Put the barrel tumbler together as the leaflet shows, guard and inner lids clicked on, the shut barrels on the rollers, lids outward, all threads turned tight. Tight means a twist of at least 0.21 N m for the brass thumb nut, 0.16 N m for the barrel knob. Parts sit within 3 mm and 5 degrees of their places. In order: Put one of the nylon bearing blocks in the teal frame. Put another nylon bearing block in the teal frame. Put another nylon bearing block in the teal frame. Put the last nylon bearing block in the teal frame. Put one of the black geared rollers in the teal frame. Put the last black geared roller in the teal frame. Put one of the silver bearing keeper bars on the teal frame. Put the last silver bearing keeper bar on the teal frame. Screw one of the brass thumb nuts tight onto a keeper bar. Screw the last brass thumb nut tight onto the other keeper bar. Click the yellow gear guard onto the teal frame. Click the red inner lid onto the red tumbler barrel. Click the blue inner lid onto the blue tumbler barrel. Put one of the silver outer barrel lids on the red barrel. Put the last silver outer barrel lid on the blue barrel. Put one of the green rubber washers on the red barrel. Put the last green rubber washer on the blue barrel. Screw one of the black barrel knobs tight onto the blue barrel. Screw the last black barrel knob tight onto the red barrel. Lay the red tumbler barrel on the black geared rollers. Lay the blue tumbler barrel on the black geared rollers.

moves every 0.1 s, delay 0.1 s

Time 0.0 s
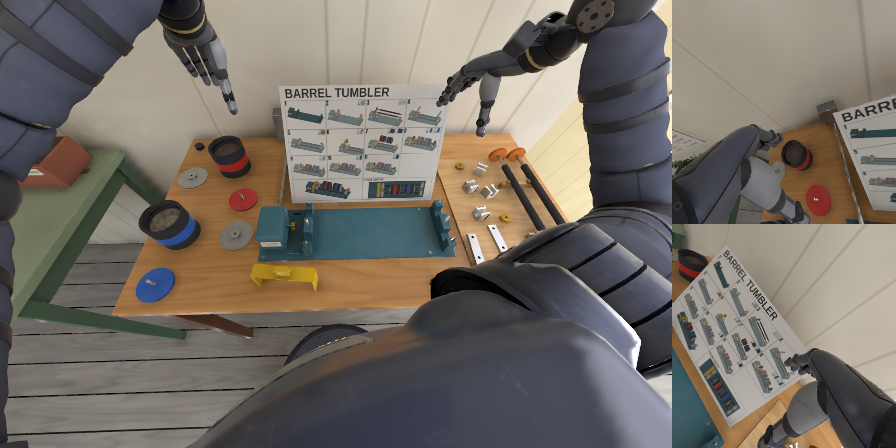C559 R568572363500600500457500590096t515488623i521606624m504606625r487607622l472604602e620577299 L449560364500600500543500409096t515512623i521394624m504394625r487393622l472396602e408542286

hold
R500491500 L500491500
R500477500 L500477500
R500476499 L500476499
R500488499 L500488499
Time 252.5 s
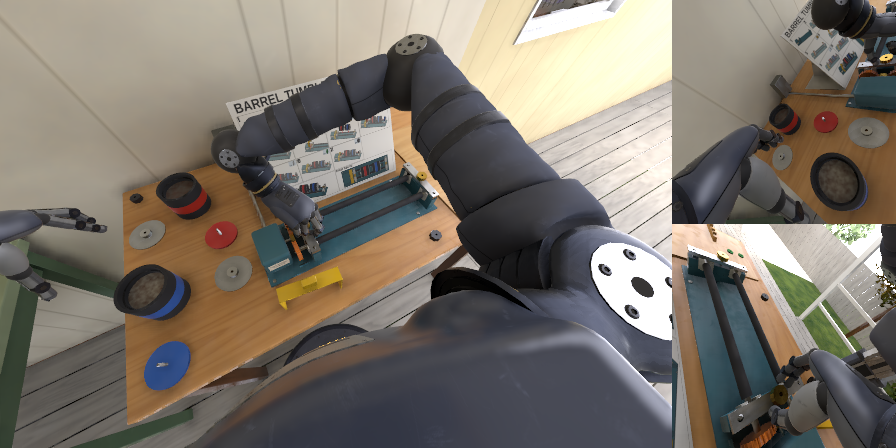C559 R483617322500600500591500458034t515522624i524571625m506571625r490541566l478539560e530543343 L393587289500600500491500400096t515512623i521394624m504394625r487393622l472396602e371551188

Rt500501500i500499500m500499500
Rt500505500i500495500m500495500
R500500500500501500500
R501500500t500505500i500495500m500495500
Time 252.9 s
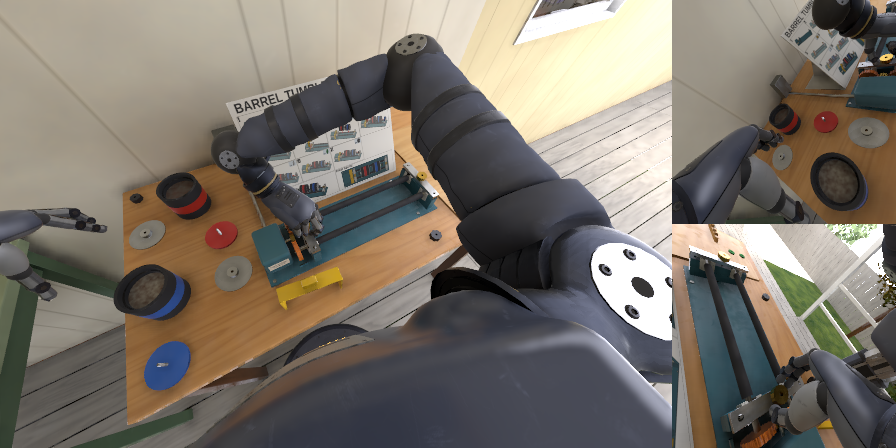C559 R483617322500600500591500459029t515525624i524568625m506568625r490541566l478539560e530543343 L394587289500600500491500400096t515512623i521394624m504394625r487393622l472396602e371551188

R501500500500501500500t500504500i500495500m500495500
Rt500499500i500495500m500495500
Rt500499500i500495500m500495500
Rt501508498i499497499m500497498r500500499
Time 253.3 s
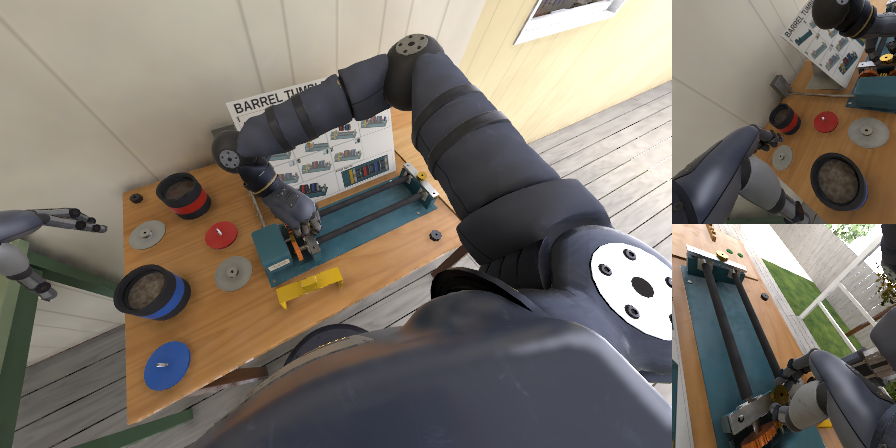C559 R483617322500600500591500457023t515525625i524563626m506563626r490541566l478539560e530543343 L394587289500600500491500400096t515512623i521394624m504394625r487393622l472396602e371551188

R500500501500501500500t502521494i499493497m500493496r500500497l501501498
R499500501500514500500t503531489i498488495m500489494
R500500500500533500500t504531489i498487495m500487494r500500497l501500497e517502504
R501500499500545501500t504529489i497486495r500500497l501500497
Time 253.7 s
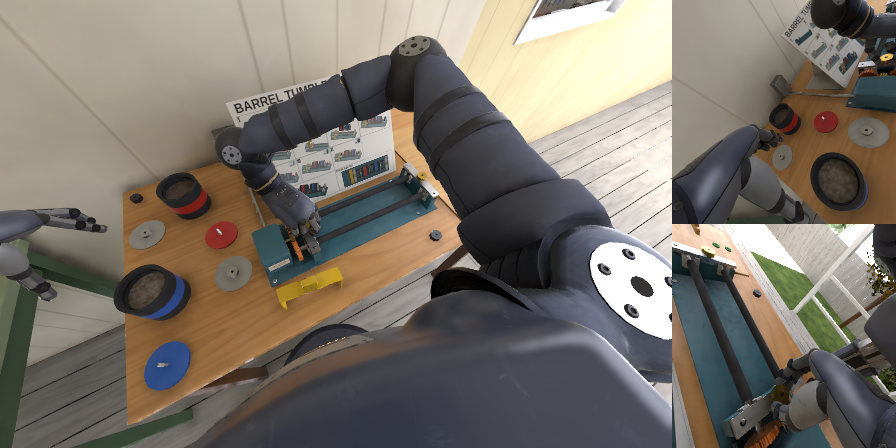C559 R483617322500600500583500444019t514529624i524563625m506563625r490541564l479540558e532544343 L394587289500600500491500400096t515512623i521394624m504394625r487393622l472396602e371551188

R501500499500549501500m499486494r500500497e535505506
R500500499499550500500r500500497l500500498
R500500499499550500500r500500497l500500498e540499502
R500500499500549501500
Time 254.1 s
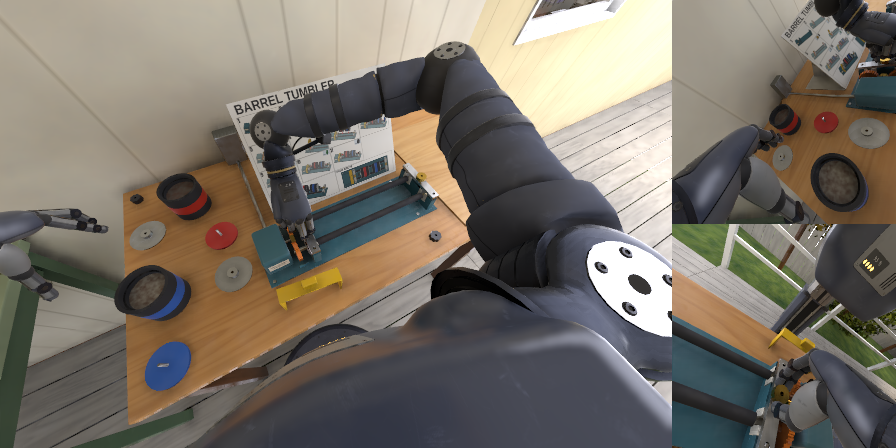C559 R483617322500600500523500403019t514529624i523563625m506563625r490540560l479539555e545546345 L393587289500600500491500400096t515512623i521394624m504394625r487393622l472396602e371551188

R500499499500549501500r500501497l500501498
R499500500500549501500e544493495
R499500500500549500500
R499500500500547500500r500501499l500501499e533483492
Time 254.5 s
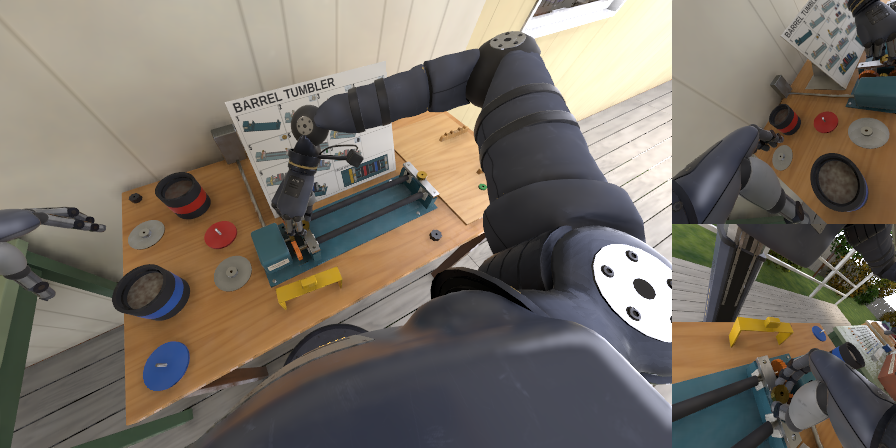C559 R483616322500600501451501413019t515529624i523563625m506563625r490541557l479540552e563543344 L393586289500600500491500400096t515512623i521394624m504394625r487393622l472396602e371551188

R499500500500542501500
R499500500500538501500
R499500500500530501500r499501499l500501499e502470494
R499500500500523501500
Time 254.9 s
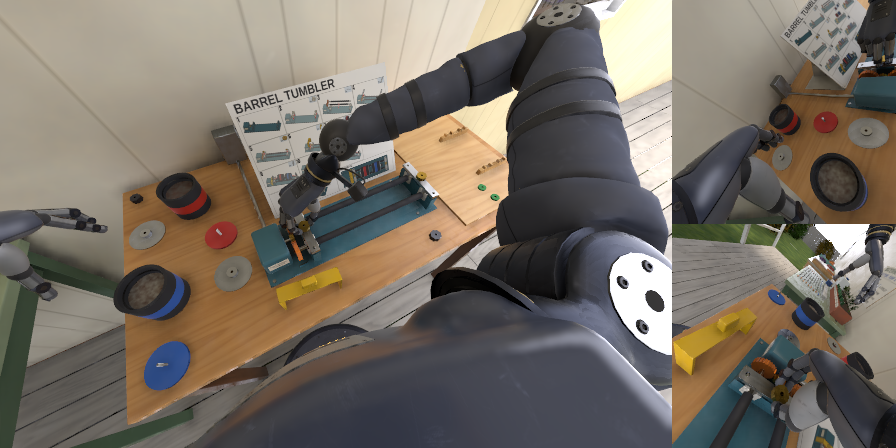C559 R482617322500600501410500457019t514529624i523563625m506563625r490542557l478541552e574535341 L393587289500600500491500400096t515512623i521394624m504394625r487393622l472396602e371551188

R499500500500521500500e489470495
R500500500499520500500e495484496
R500500499499518500500e507507500
R500500499500518500500
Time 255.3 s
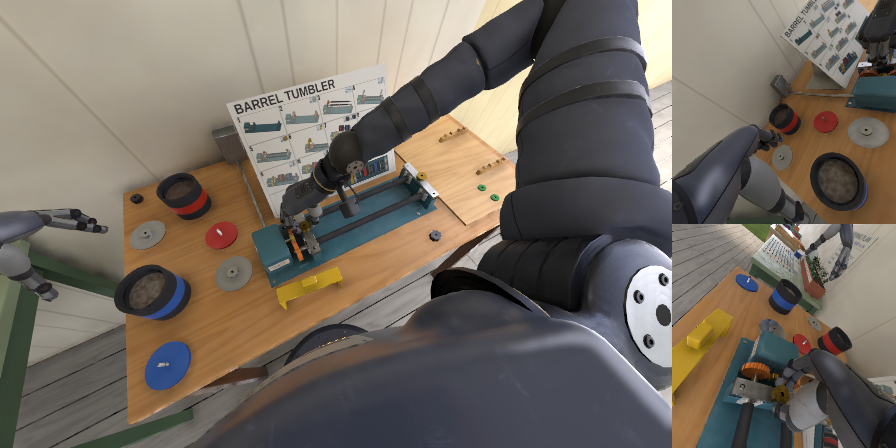C559 R483617322500600500401500486019t513529624i523562625m506563625r490543556l478542551e571524339 L394587289500600500491500400096t515512623i521394624m504394625r487393622l472396602e371551188

R500500500500521500500
R500500500500526499500t508529489
R500500500500531499500
R500500500500533500500
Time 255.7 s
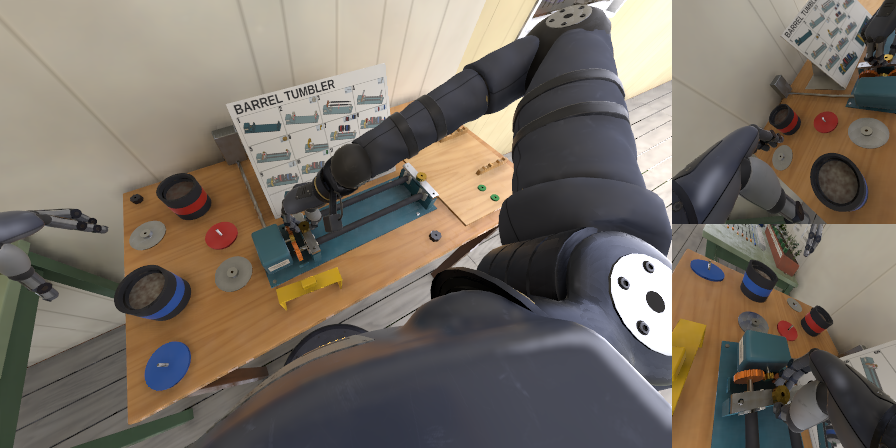C559 R483617322500600500402500520019t511529624i523562625m506564625r490543556l478542551e577535340 L394587289500600500491500400096t515512623i521394624m504394625r487393622l472396602e371551188

R500500500500534501500t510529489
R500500500500534500500
R500500500500533499500e469509508
R500500500500533499500t512529489m499484492
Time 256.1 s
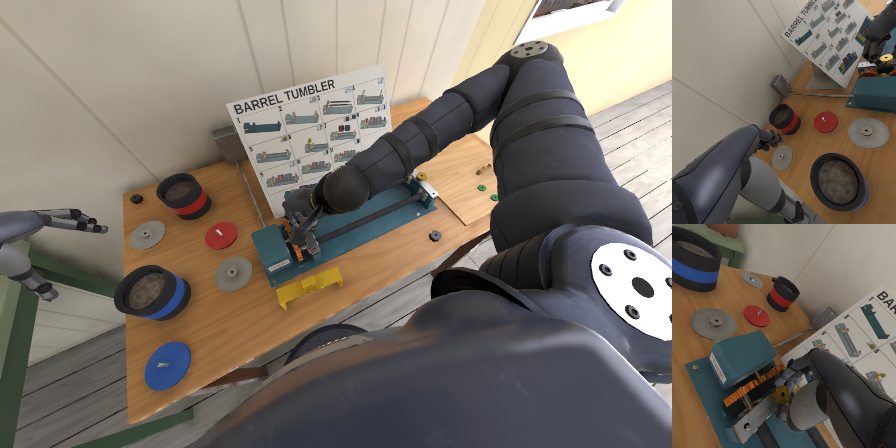C559 R482617322499600500423500564019t510529624i524562625m506564626r490543556l478542551e572545343 L393587289500600500491500400096t515512623i521394624m504394625r487393622l472396602e371551188

R500500500501530499500
R500499500501518499500
Rt516529489
hold
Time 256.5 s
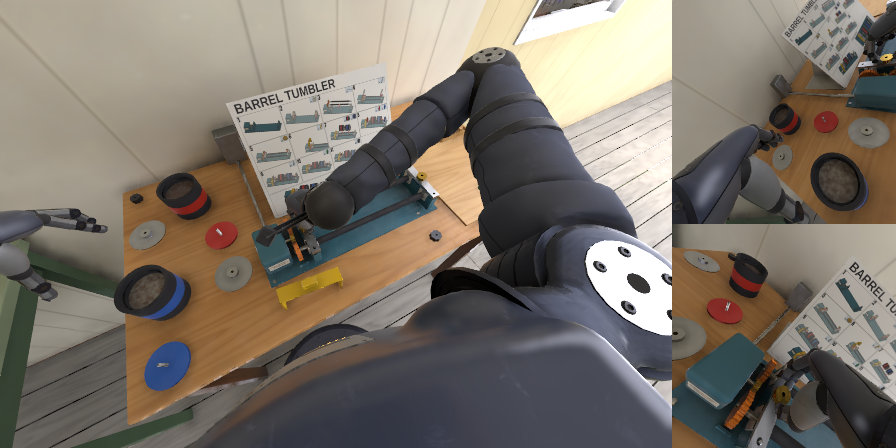C559 R482617322499600500447499585019t508529623i524561625m506565625r490543556l478542551e561548345 L394587289500600500491500400096t515512623i521394624m504394625r487393622l472396602e371551188

hold
R502500501
Rt502524491m500482492
R504500500500509499500t492518492i499489496m500484494
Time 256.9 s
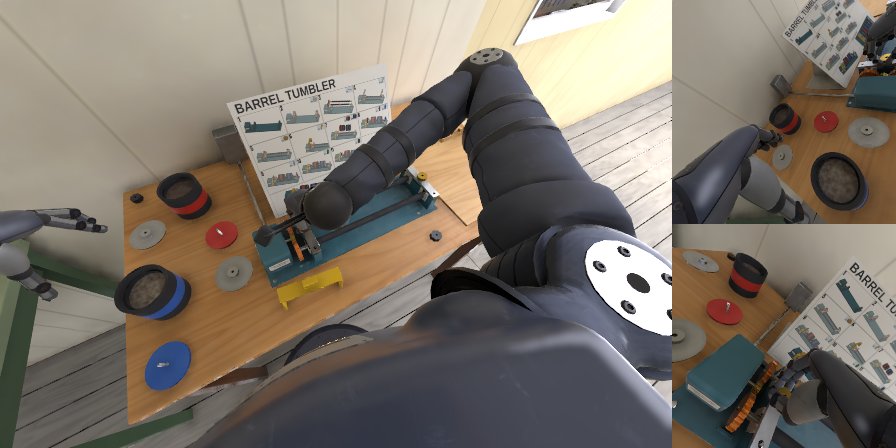C559 R482617322499600501448499585001t528544619i523558624m505563625r490543556l478542551e560548345 L394587289500600500491500400096t515512623i521394624m504394625r487393622l472396602e372551188

R505499498499520500500t491508497
R505500498499527499500t491508496i499489496m499485494e472509501
R505500498500528499500t492509496m499484493e470508500
R506501497500528499500i498488496m499483493e469501499 L502499500
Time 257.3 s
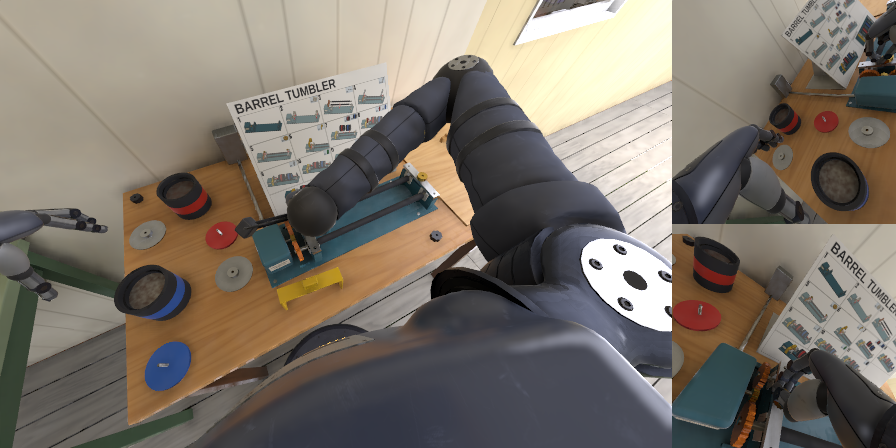C559 R481617322499600500475499597000t526549618i523556624m506563626r490543556l478542551e553551346 L394587289500600500491500400096t515512623i521394624m504394625r487393622l472396602e371551188

R506501497499528499500e469493498
R505501496499528498500t493511495m500482492e469487496
R505502496499529498500m500481492e469484495 L502499498
R506502495499529498500i498490496e472484494
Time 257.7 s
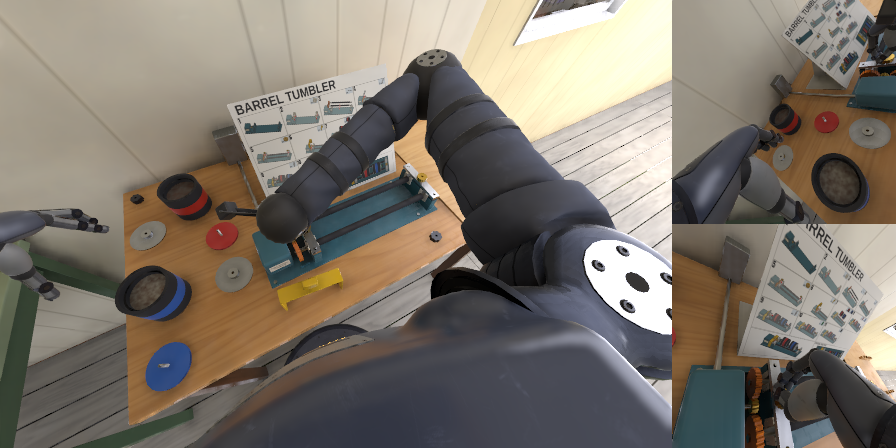C559 R481617323498600501516499599000t525550618i523555624m507563626r490543556l478542551e540548344 L394588289500600500491500400096t515512623i521394624m504394625r487393622l472396602e371551188

R505502494499528498500t494510496i497488496e477486495
R505502493499519498500i497488495e483492495 L501498498
R505502493498508499500t494511495m497480491e494496498
R505502492498502499500i498486494
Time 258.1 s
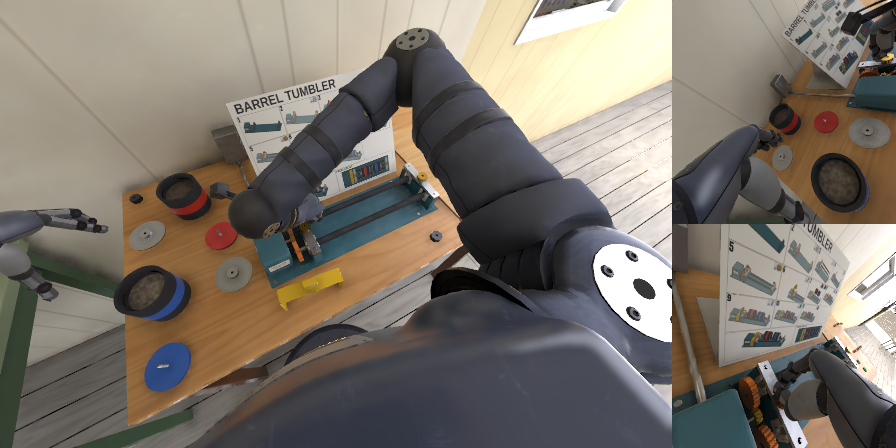C559 R481617323499600502547499588000t524550618i522557625m509563627r490543556l478542551e531541342 L394588289500600500491500400096t515512623i521394624m504394625r487393622l472396602e371551187

Rm496480491
Rt496511495i498485494r500501500
Rt495505498i499489496m495484493r500500501l501499501
Rt492490503i501501499m497494496r500499502l501498503e496496498
R505502492t491475506i501510500m498505498r500498505l501497506
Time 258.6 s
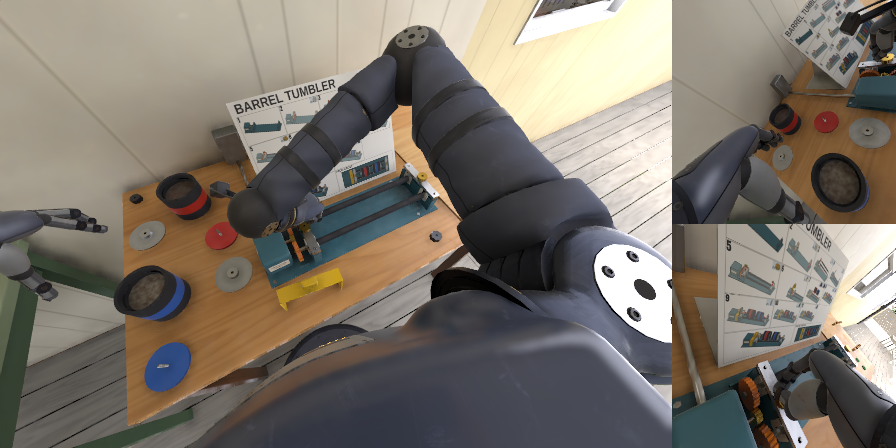C559 R481617323499600502548499588000t524551618i522557625m509563627r490543556l478542551e530541342 L394588289500600500491500400096t515512623i521394624m504394625r487393622l472396602e371551187

R505502492498499499500t491471506i501514500m499508498r500498508l500499505e497492498
R504502493498484499500t488466507i501511500m499508499l500499503e504488499
R503503493499464498500t486465506m499505500r500500504l500500502e516490503
R502502498500453499500t490481501i500501500m499501500r500500502e529492505
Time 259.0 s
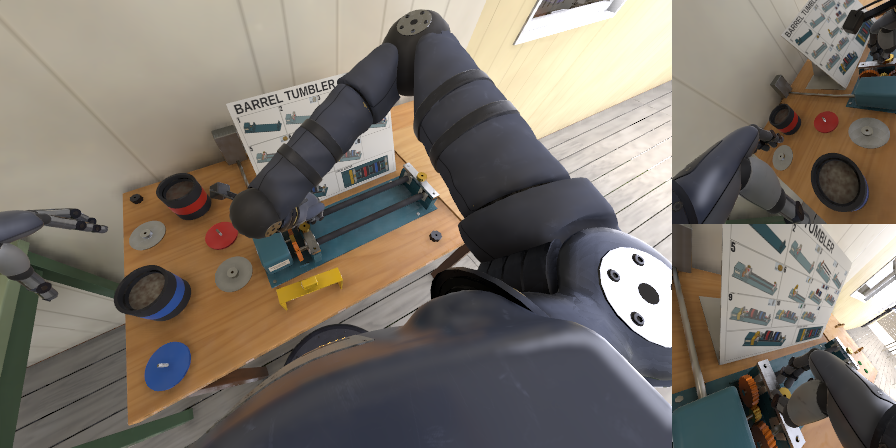C559 R481617322499600500539500592025t520530623i524570625m507571625r490540564l478540557e530536342 L394587289500600500491500400096t515512623i521394624m504394625r487393622l472396602e371551188

R501500501500450500500t499500500m500499500l501500502
R501500501500450500500t503508500e546486503
R500499499500450500500
R500499498500465500500t502506500l500500501
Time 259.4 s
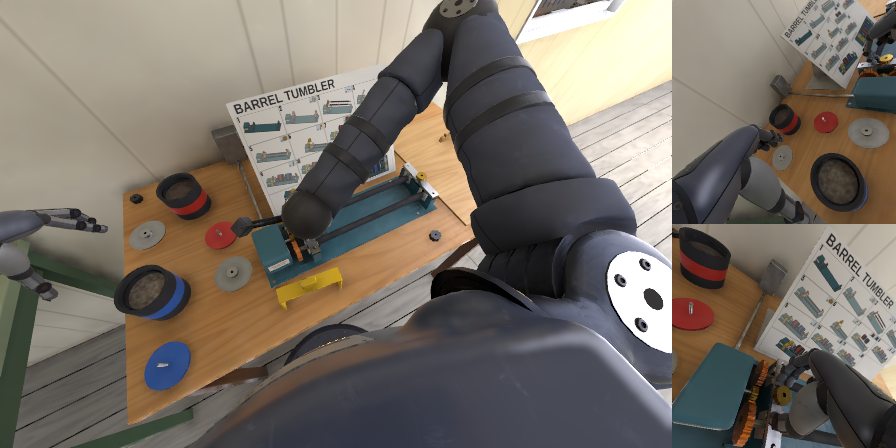C559 R481617322500600500468500595039t513517625i524571625m506572625r490540566l479539559e545531343 L393587289500600500491500400096t515512623i521394624m504394625r487393622l472396602e371551188

R501500500500485500500
R500500501t500501500e503497499
Re499497499
hold
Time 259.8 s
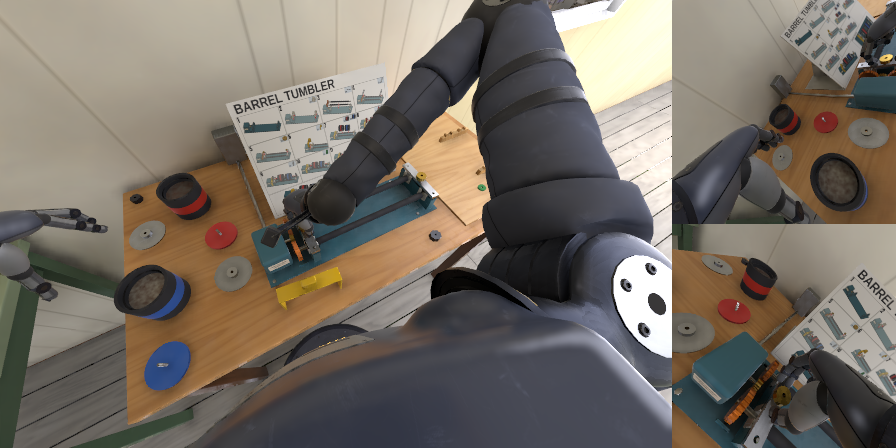C559 R482617322500600500439500579034t515522625i524571625m506571625r490540566l479539560e554529343 L393587289500600500491500400096t515512623i521394624m504394625r487393622l472396602e371551188

R501500500t500502500i500499500m500499500
R502500501t500506500i500495500m500496500
R502500502
R502500502t500505500i500495500m500496500
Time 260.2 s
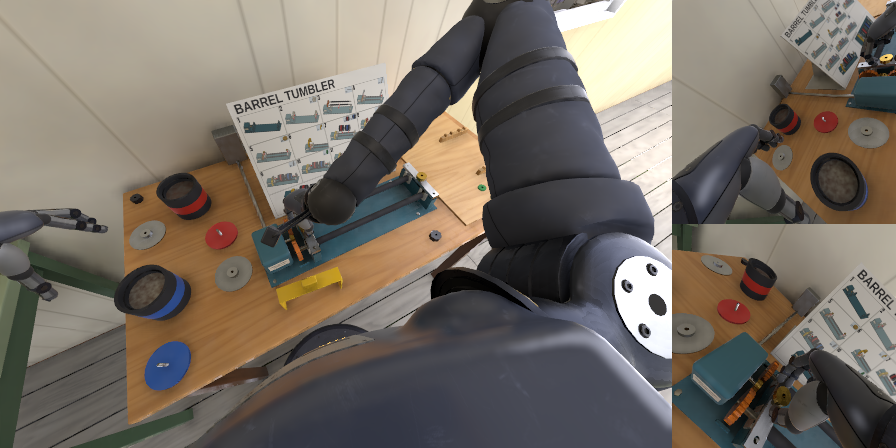C559 R482617322500600500439500580030t515524625i524570625m506570625r490540566l478539560e555529343 L393587289500600500491500400096t515512623i521394624m504394625r487393622l472396602e371551188

R502500502500501500500t500500499i500495500m500496500
Ri500495500m500496500
Ri500495500m500496500
Rt499500500i499500500m500495500
